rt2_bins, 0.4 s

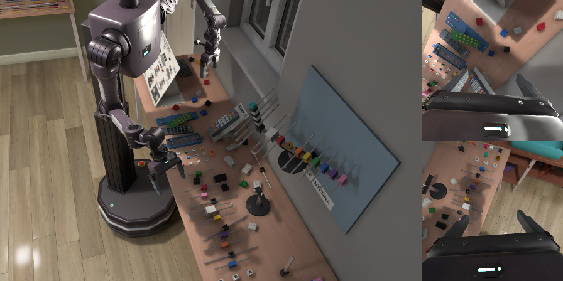R 437 -399 307, 45 -19 -88, -39 -92 0, 110. L 285 358 311, 0 -1 -100, 22 97 -1, 110. Base. Camera 797 -1141 1448, -20 66 -73, 92 37 9

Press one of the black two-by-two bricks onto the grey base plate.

0 128 128 122 128 128 128 0 128 128 122 128 128 128 0 128 128 128
